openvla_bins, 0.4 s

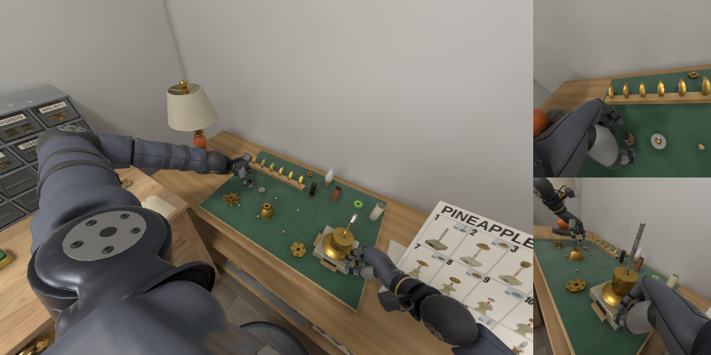R 234 249 536, -39 47 79, 7 -84 54, 0, tips 15 38 125, 16 56 125, 6 43 75, -10 40 66, -21 39 60. L -73 8 784, 34 69 64, -11 70 -70, 30, tips 15 -15 125, 15 -77 126, 6 -44 74, -10 -40 66, -22 -39 59. Base. Camera 612, 0 -70 -71

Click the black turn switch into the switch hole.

128 128 128 128 128 128 0 128 128 128 128 128 128 128 128 128 128 128 128 128 128 128 129 131 130 128 128 128 32 128 123 128 128 134 128 128 128 128 128 128 128 128 128 128 128 128 128
